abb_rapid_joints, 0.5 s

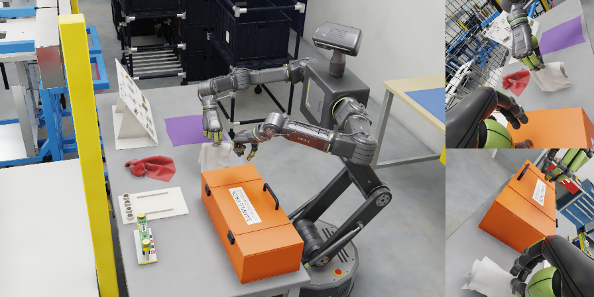R joints 78 15 -65 70 94 -77 -39, 533 28 151, 1 0 -100, 1 100 0, 0, tips 16 43 122, 23 57 124, 7 57 124, -10 43 56, -22 42 51. L joints 117 68 -106 100 119 -59 -27, 482 263 239, 5 -7 -100, -58 81 -9, 21, tips 15 -29 125, 23 -65 126, 6 -65 125, -10 -40 66, -22 -39 59. Torso joints 417. Base. Camera 965 1687 1257, -22 -80 -55, -97 25 3
T_ROB_R: MoveAbsJ [78.2,14.9,-64.6,70.3,93.8,-76.8,-38.6], vmax, fine, tool0;
T_ROB_R: g_MoveTo 0.0;
T_ROB_R: Set_thumb [16.2,42.6,121.5];
T_ROB_R: Set_index [23.3,57.5,124.3];
T_ROB_R: Set_middle [6.8,56.6,124.2];
T_ROB_R: Set_ring [-9.7,42.7,55.9];
T_ROB_R: Set_little [-21.8,41.5,50.7];
T_ROB_L: MoveAbsJ [117.4,67.8,-106.1,100.5,119.1,-58.9,-26.6], vmax, fine, tool0;
T_ROB_L: g_MoveTo 21.4;
T_ROB_L: Set_thumb [15.2,-28.7,124.7];
T_ROB_L: Set_index [23.4,-65.2,125.7];
T_ROB_L: Set_middle [6.4,-65.1,125.4];
T_ROB_L: Set_ring [-9.8,-40.4,65.9];
T_ROB_L: Set_little [-21.7,-39.5,59.5];
Set_torso [417.4];
Set_base [0.0,0.0,0.0];

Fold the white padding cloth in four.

T_ROB_R: MoveAbsJ [77.9,10.1,-64.1,67.2,92.7,-74.0,-38.0], vmax, fine, tool0;
T_ROB_R: Set_thumb [16.9,56.7,115.4];
T_ROB_R: Set_index [21.9,49.9,121.8];
T_ROB_R: Set_middle [5.5,48.5,120.5];
T_ROB_R: Set_ring [-9.8,42.9,55.8];
T_ROB_R: Set_little [-21.5,41.5,50.6];
T_ROB_L: g_MoveTo 21.5;
T_ROB_L: Set_thumb [14.9,-28.2,124.6];
T_ROB_L: Set_middle [5.9,-65.2,125.4];
T_ROB_L: Set_ring [-9.8,-40.4,66.0];
T_ROB_L: Set_little [-21.5,-39.5,59.6];
Set_base [-0.1,0.0,0.0];
